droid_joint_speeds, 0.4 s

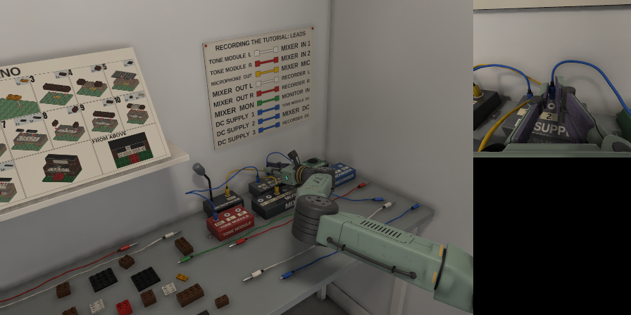R joints -12 93 106 81 -10 -63 77, 993 -274 93, 98 -4 -18, -4 -100 1, 11. Torso joints 580. Base. Camera 226 595 706, 66 -61 -43, -70 -71 -8

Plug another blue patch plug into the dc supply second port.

[0.00, -0.01, 0.01, 0.00, 0.02, 0.00, -0.01, 0.94, 0.000, 0.000, 0.000, 0.000]
